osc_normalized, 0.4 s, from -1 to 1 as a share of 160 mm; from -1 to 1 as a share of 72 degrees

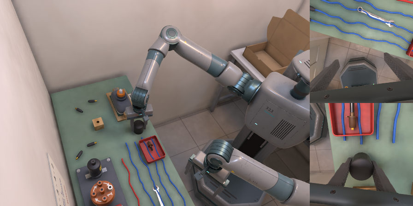R 500 -542 28, 0 1 -100, 81 -59 -1, 55. L 588 -118 164, 0 0 -100, 0 -100 0, 128. Base. Camera 1034 -97 1096, -53 -36 -77, -64 76 9

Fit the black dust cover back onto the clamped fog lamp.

[-0.024, -0.076, 0.213, 0.000, -0.002, -0.017, 0.30, 0.000, 0.000, 0.000, 0.000, 0.000, 0.000, -1.00, 0.000, 0.000, 0.000]
